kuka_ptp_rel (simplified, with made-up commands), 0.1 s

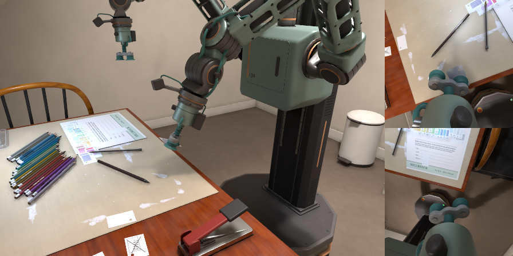R joints 149 16 25 91 34 -56 136, 573 -219 192, 4 13 -99, 47 -88 -10, 40. L joints 139 16 24 106 27 -10 133, 615 212 64, 43 -4 -90, -57 -78 -24, 0. Torso joints 463. Camera 894 777 381, -47 -79 -40, -86 51 0

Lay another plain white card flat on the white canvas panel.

R: PTP_REL {A1 -0.03, A2 -0.01, A3 0.03, A4 0.05, A5 -0.01, A6 0.08, A7 0.05}
L: PTP_REL {A1 0.13, A2 -0.35, A3 0.65, A4 1.45, A5 -1.12, A6 4.55, A7 1.41}
